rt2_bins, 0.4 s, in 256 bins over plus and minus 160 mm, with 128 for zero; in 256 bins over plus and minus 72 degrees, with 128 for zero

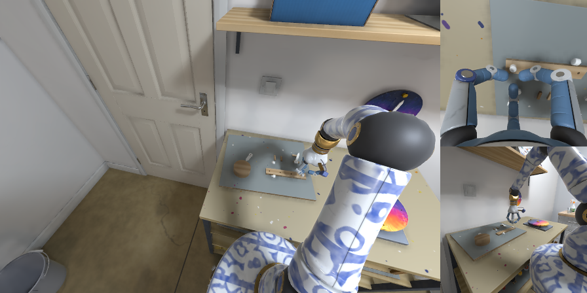R 516 -92 58, 0 0 -100, 33 94 0, 20, tips 0 -18 132, 15 9 132, -16 9 133. Base. Camera 16 171 685, 65 17 -74, 25 -97 0

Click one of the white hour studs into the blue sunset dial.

0 127 128 105 128 127 128 233 128 132 129 125 127 129 131 126 128 128 128 128
